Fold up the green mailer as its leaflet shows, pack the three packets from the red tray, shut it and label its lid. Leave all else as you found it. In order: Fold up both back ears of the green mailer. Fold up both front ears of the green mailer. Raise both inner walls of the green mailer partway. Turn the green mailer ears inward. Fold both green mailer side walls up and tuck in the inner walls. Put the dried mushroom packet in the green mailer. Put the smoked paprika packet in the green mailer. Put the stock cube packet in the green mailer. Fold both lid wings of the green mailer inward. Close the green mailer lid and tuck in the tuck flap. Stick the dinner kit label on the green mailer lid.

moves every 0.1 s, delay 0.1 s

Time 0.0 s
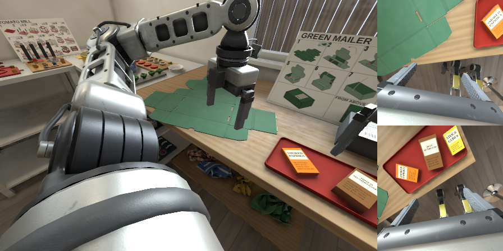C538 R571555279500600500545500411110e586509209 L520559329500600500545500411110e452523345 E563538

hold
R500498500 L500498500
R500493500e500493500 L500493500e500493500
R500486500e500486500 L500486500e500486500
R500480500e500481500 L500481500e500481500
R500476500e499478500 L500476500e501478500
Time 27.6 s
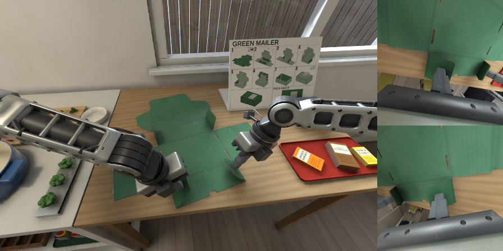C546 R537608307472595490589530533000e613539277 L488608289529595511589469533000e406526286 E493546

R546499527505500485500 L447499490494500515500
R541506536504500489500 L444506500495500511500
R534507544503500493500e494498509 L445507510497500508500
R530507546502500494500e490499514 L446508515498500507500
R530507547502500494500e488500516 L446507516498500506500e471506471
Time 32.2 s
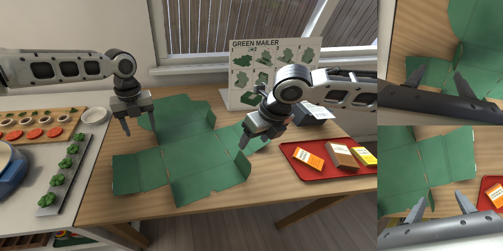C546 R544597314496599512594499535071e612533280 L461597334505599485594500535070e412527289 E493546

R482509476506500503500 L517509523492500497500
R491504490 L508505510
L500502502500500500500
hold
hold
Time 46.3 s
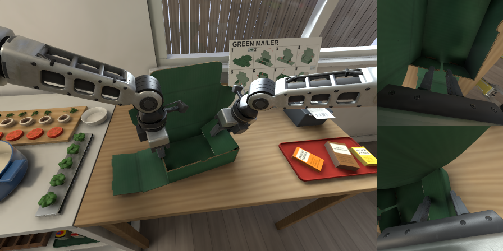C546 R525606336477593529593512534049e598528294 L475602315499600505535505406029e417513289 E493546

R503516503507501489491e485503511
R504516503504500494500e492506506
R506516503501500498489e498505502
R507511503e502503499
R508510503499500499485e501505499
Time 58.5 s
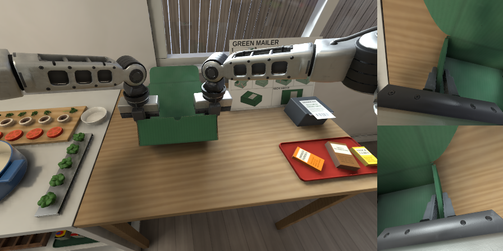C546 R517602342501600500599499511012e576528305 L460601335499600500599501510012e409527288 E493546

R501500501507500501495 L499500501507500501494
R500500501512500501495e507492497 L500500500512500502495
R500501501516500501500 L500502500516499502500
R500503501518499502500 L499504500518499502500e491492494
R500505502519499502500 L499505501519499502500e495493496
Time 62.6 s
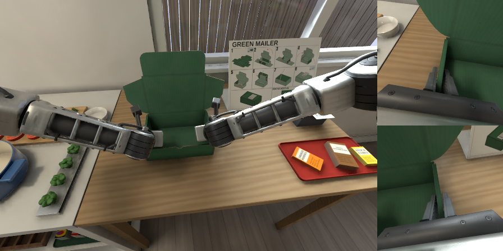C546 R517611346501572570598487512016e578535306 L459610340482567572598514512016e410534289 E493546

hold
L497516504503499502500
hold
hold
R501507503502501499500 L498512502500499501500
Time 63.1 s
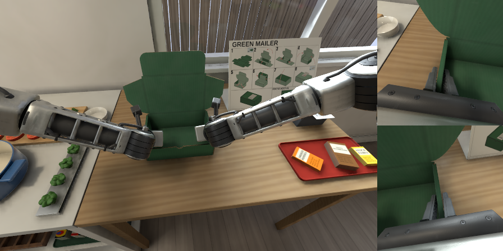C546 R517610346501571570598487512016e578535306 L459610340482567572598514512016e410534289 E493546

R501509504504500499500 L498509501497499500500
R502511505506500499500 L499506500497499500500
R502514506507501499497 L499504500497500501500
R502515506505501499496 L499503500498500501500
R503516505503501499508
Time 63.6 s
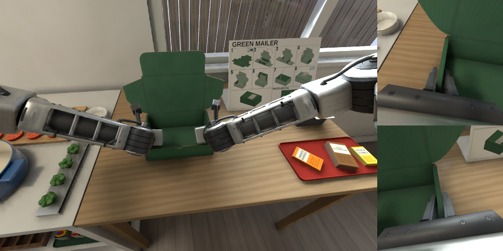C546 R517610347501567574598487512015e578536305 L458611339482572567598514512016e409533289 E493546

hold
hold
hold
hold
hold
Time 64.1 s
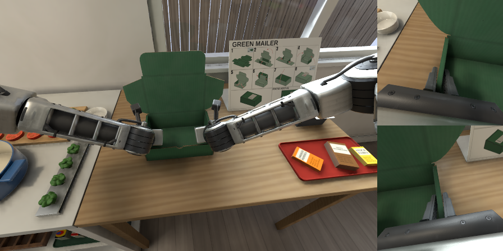C546 R517610346501567574598487511015e578536305 L459611339482572567598513512015e409533289 E493546

hold
R502510502499501498500
R502506500494501500517 L499502501499500499516
R500501500494500506500e508494497 L501500501500500493500e491497497
R498497501497500512500 L502497502501500487500
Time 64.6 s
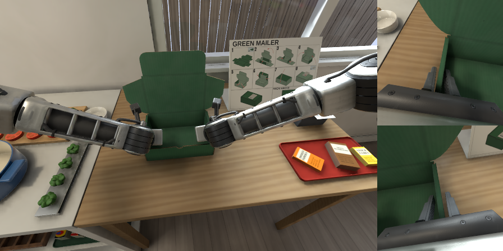C546 R517611345498573568599491512032e580534304 L459610338485573567599509512031e408532287 E493546

R498496501500500510500 L502497501501500490500
R499498500
hold
hold
hold
hold
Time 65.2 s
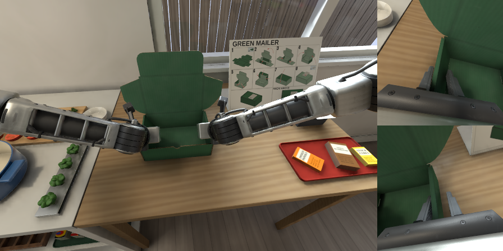C546 R516610345492573568599500512032e584535302 L460610338492573568599500512032e404532285 E493546

L500501500
R500501499 L500502499
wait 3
R497501499500501492486 L495501500499501508490
R494502499501502486483 L491502501498502514490
R496504500502501489500 L492503502500501511494
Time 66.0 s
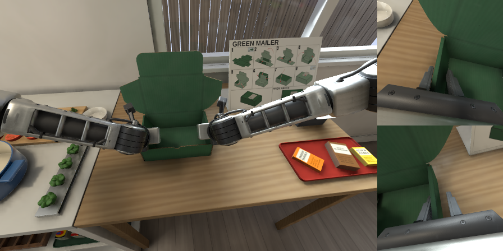C546 R515610345498573568599493511016e578535305 L458610338487573567599508511022e406532287 E493546

R501506500502501496500 L496504501501500504495
R501506500502500500497 L498505501501500501500
R501506500501500500500 L499506501501500500494
R501506500500500499496 L498506501
R501506500500500499490 L498507501501500500500
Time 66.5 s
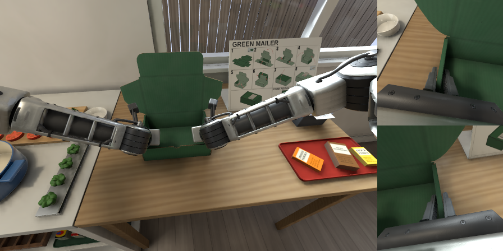C546 R515611345503571570599486510015e576536306 L457611339483571568598514511015e407532288 E493546

L498509502503500501500
L498510503504500501500
R500501501500500500500 L500501501500500500508
L500501501
hold
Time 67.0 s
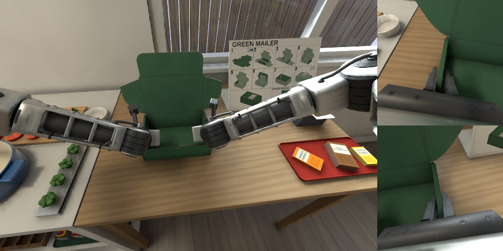C546 R515611345500572570599490511013e578536305 L456610339483571568598514511016e407532287 E493546

hold
hold
hold
L499505501502500501500
L498509501503500501500
L498513502505499501500
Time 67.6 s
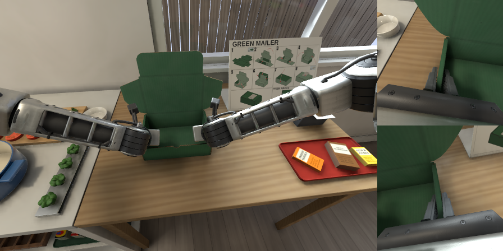C546 R515611345499572570599491511012e578536305 L456611340483570570598514510016e407533288 E493546

R500502501500501497510 L497515503507499502500
R500502502500501497503 L497515503506499502500
L497516503505499502500
R500502502501500498500 L497516503505499501500e503519500
hold
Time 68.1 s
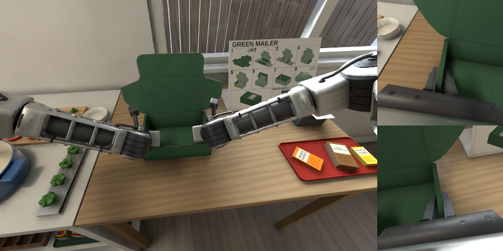C546 R515611345501571570599489511016e577536306 L456611340483567572598514511016e407535288 E493546

hold
hold
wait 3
R501504501500501497500 L497514501501499501500
R502506501501501495500 L498511499498499500500
R501508502503501496500
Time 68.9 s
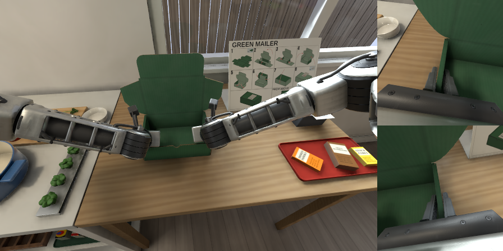C546 R515611345502571570599487510016e576536306 L456611340483568571598514511016e406535287 E493546

R501510504504501498500
R502513505506501499500
R502515506507501499497
R502516505505501499500
R502516505505501499500
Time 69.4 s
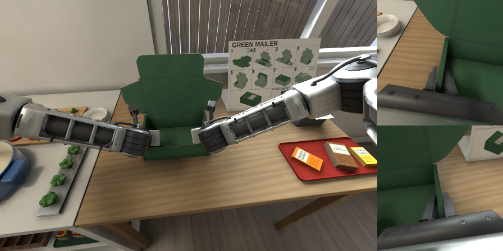C545 R515611346504567574598483510017e574538307 L456612340483570570598514511016e406535288 E493546

R502517505
hold
hold
hold
R502516505505501499500
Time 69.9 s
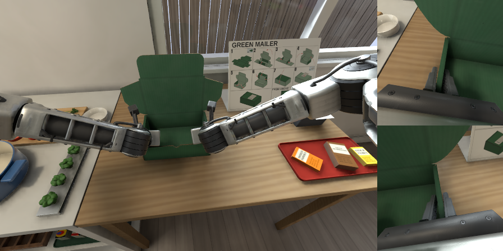C545 R515611346504567574598484510017e575538307 L456611340483570570598514511016e406535288 E493546

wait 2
R502511502499501499500 L499507499499500501500
R501506499494501500517 L499504498498500499518
R499500499496501507500e509498497 L500499498499500492500
R497495500499501513500 L502495499501500487500
R498494501501500510500 L502495500502500490500
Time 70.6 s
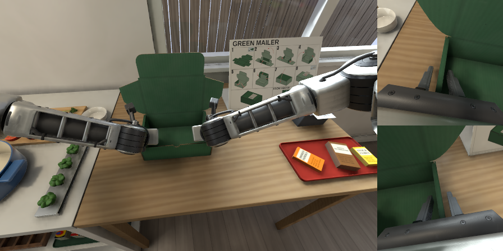C546 R515611344500574567599491510034e577535305 L457610338488573567599506510034e404534285 E493546

R499497501
hold
hold
hold
R499487505494500501500 L499487506494500500500
R500472508487501501540 L498472510487500499500
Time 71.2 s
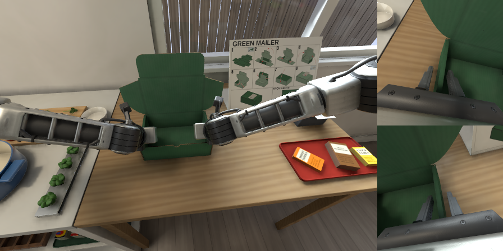C546 R514609344495574567599497510034e581534303 L457609338493574567599500510034e400532283 E493546

R506459500479502500500e513476493 L498459501479501498500e493472494
R515456489473502499500e519484490 L496454488473504499506e489478490
R534471489472503499500e526491486 L483459482474514501500e483483484
R554493494474504499500e530499482 L469471483477525503500
R564503495479505499500e533502478 L459480486481531505500
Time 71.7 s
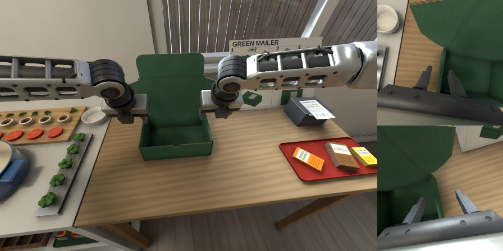C546 R525591343498595530600500506074e593526297 L451588335499595533600503495040e393521276 E493546

R566505492485506500500e534502474 L456483487483533505500
R565503488491505500500 L454484486483534505500
R564502485496505500500 L456484487484533505500
R564501484497505499500 L472490491490521503500
R564501484497505499500 L490497497496508502500
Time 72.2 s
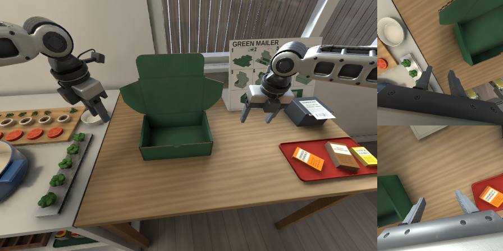C546 R561593337499599510600501496074e613528278 L428578329501600502579500439040e386519269 E493546

R563501484497504500500 L498501500
R563501484498504500500
R564501484498505499500
R564501484497505499500
R563500485497505500500
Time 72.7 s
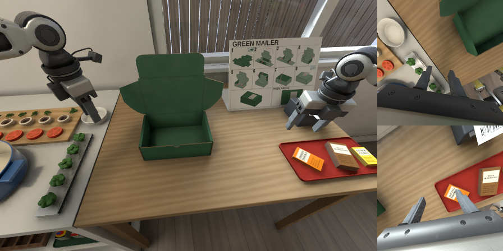C546 R596593328500600506599501487074e624532257 L427578328500600500577500437040e386519269 E493546

R563501485497505500500
R562505485497504500500
R558512485498504500500
R538527490499503499500
R516540496
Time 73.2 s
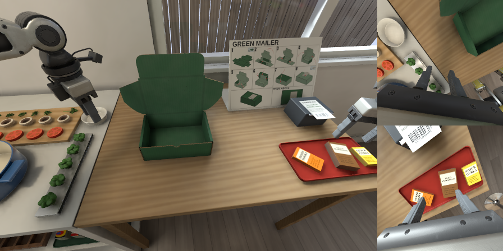C546 R629597320499600501598501479074e626533248 L427578328500600500577500437040e386519269 E493546

R503536500
R500523501
R500510500
R499502500500500500500
R499500500
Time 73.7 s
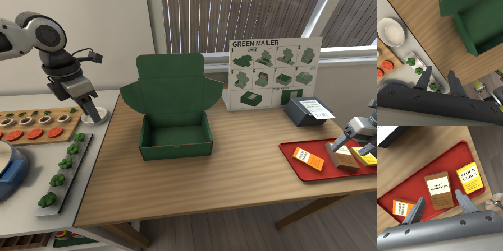C546 R631610320500600501598500479074e625534251 L427578328500600500577500437040e386519269 E493546

hold
hold
R501504502
R501508503499500500500
R501513502
R501516500
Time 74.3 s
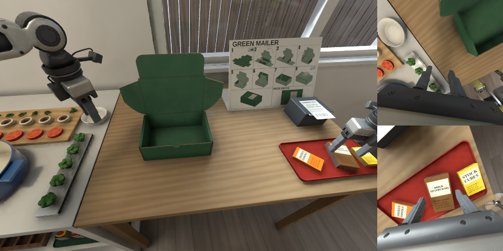C546 R631613320500600500598500479074e625534253 L427578328500600500577500437040e386519269 E493546

R500513499
R500508500
hold
hold
R500500500500500500480
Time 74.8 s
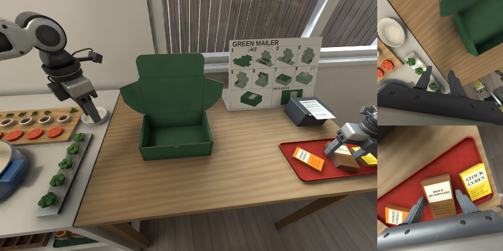C546 R631617320500600500598500479074e624535254 L427578328500600500577500437040e386519269 E493546

hold
hold
hold
R500498500
R500486500500500500496
R500472500
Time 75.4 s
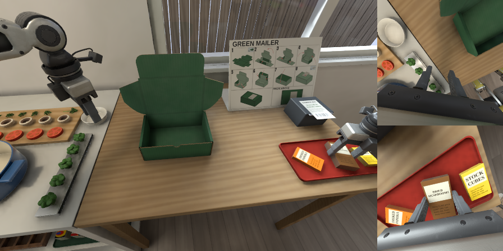C546 R631617320500600499598500479057e624535254 L427578328500600500577500437040e386519269 E493546

R500460500
R500456500
R500472500
R500491500
hold
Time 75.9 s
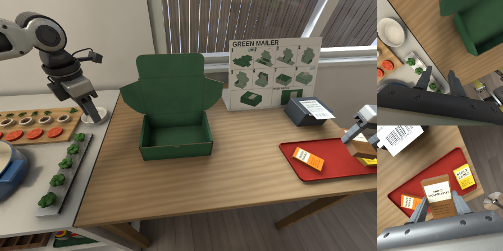C546 R631599320500600500598500479056e626533250 L427578328500600500577500437040e386519269 E493546

hold
hold
R472493507500498500500
R445486514500496500500
R434485516500495500500
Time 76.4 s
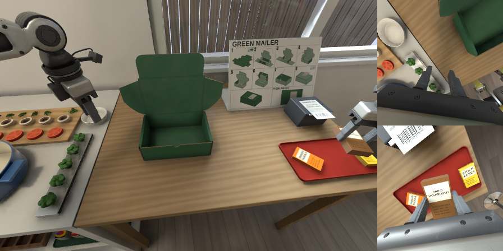C546 R620596323500600500598500482056e625533252 L427578328500600500577500437040e386519269 E493546

R434489516500495501500
R435494516500495501500e490496530 Le500500500
R435498516500495500500
R434499516500495500500
R434500516500495501500
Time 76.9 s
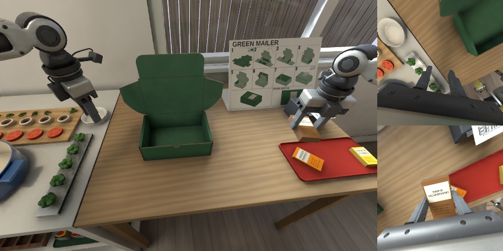C546 R583593332501600500600499491056e618532270 L427578328500600500577500437040e386519269 E493546

R434500516500496501500
R434500516500496500500e468497542 Le500500500
R434500516500495500500e464497541
R434499516501495501500e460499538
R434500511500496501500e456498535
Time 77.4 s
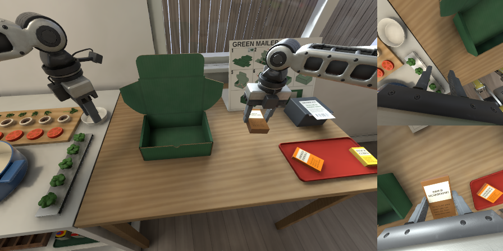C546 R547593341500600499600500500056e600531293 L427578328500600500577500437040e386519269 E493546

R434500507500496500500
R433499502501497500500
R432500497501498501500
R432500496500498501500
R433500496500497500500e443499515
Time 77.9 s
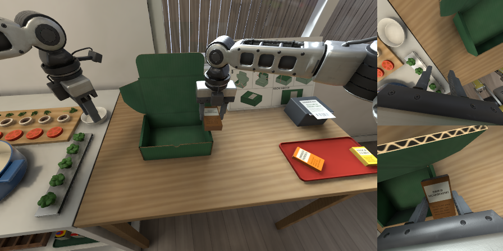C546 R510592342500600499600500505056e572532307 L427578328500600500577500437040e386519269 E493546

R433500496e441498510
R433501496501498500500e439502505
R437511496501497501500e439509500
R446523496e446515495
R468541498500499501500e463523494
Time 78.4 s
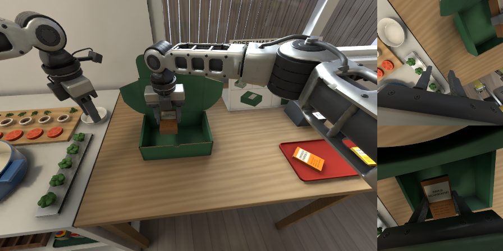C546 R475597339500600500600500509056e540535308 L427578328500600500577500437040e386519269 E493546

R489553500
R500547501
R501530501
R501513500
R501504499
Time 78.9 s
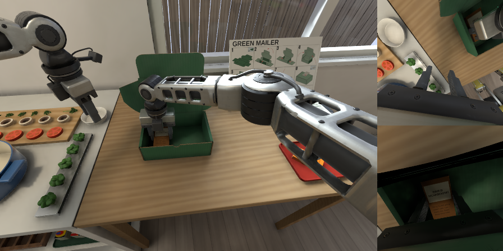C546 R472617339499600500600501510056e534546306 L427578328500600500577500437040e386519269 E493546

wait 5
R500499500
hold
hold
hold
R500500501500500500510
hold
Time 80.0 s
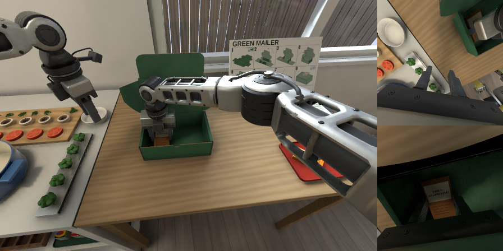C546 R472617339500600500600500509056e534545306 L427578328500600500577500437040e386519269 E493546

hold
R500500499
R500485499
R500459500
R508444501500499500504e515468507
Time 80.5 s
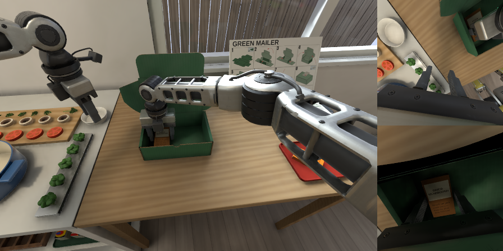C546 R472612339500600500600500510066e536541307 L427578328500600500577500437040e386519269 E493546

R522447502500498500500e525468508
R538463503500497500500e540478506 Le500499500
R554484503500496500500e554490503
R563497503499495500500e559497499
R565500504499495499500e557499494
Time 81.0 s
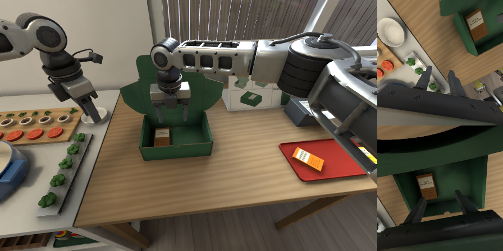C546 R491592340499600500599500515070e560531309 L427578328500600500577500437040e386519269 E493546

R565501504500495499500e555499489
R565501504500494500500e553500485
R565501504499494500500e551499480
R565500502499494500500e545498479
R564500496500492499500
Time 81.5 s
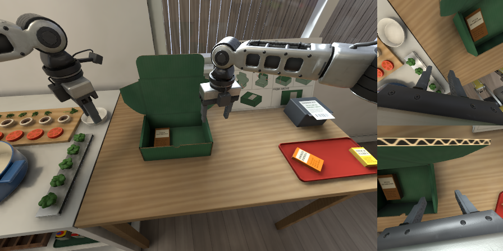C546 R527593342499600500597501526070e589531300 L427578328500600500577500437040e386519269 E493546

R562500487500489499500
R561501481500487500500
R560500478500485500500
R560500476499485499500
R560500475499485499500
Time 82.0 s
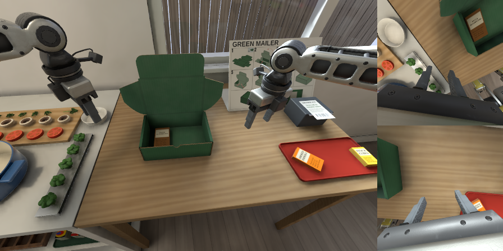C546 R561593334499600500588500548070e613532279 L427578328500600500577500437040e386519269 E493546

R560500475500484500500
R560500475500484500500
R557506477500485499500
R552518479500487499500
R538530485499490500500
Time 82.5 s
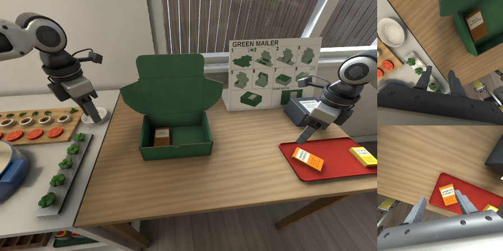C546 R594595320500600500571500571070e625533253 L427578328500600500577500437040e386519269 E493546

R517539493
R504537499
R500526500
R500513500
R499505500
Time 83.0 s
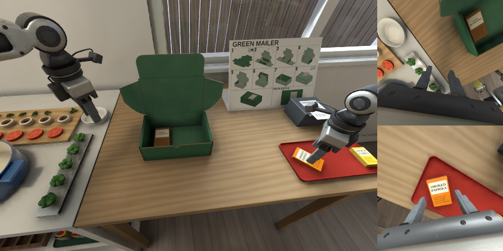C546 R601611317500600499566501575070e625534253 L427578328500600500577500437040e386519269 E493546

hold
hold
hold
hold
R499509500
R499518501
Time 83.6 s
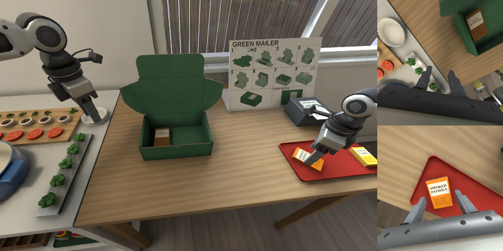C546 R601612318500600500566500575070e625535253 L427578328500600500577500437040e386519269 E493546

R500517500500501500500
R500509500
hold
R500501500
R500500500500500500481
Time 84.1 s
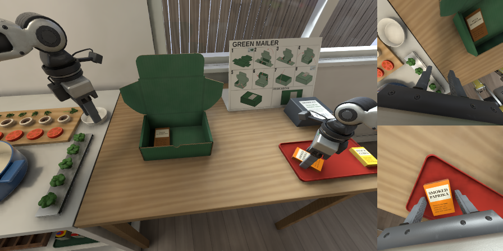C546 R601618318500600500567500574070e624536255 L427578328500600500577500437040e386519269 E493546

hold
hold
R500500500
R500497500500500500496
R500485500
R500470500
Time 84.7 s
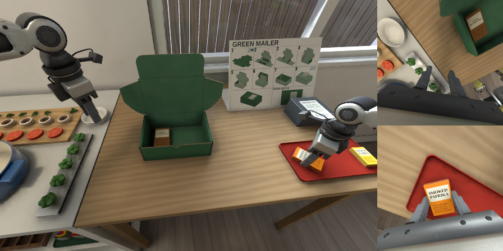C546 R600616318500600500567500574054e624535254 L427578328500600500577500437040e386519269 E493546

R500458500
R500454500
R500470500
R500490500
hold
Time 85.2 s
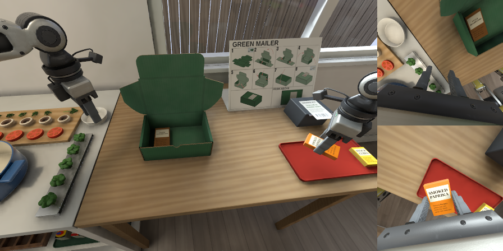C546 R600599318500600500567500574054e625533251 L427578328500600500577500437040e386519269 E493546

hold
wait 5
R500501500
hold
R500500500
hold
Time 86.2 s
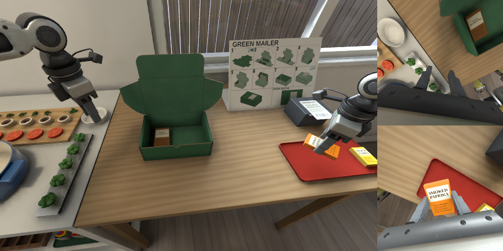C546 R600599318500600500567501574054e625533251 L427578328500600500577500437040e386519269 E493546

R487495505500503500500
R465486515500509500500
R448483522500513499500
R442487524500514500500
R442493523500515500500
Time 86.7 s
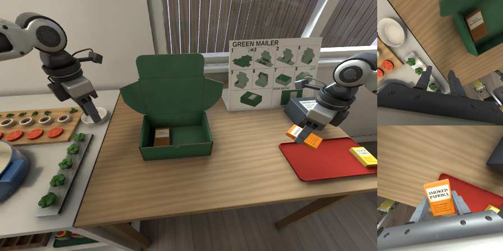C546 R581593326500600500578500562054e620534266 L427578328500600500577500437040e386519269 E493546

R442498523500515500500e474502546
R441500524500515500500e469499546
R441500524501515501500
R441500523501515501500
R441500521500514500500
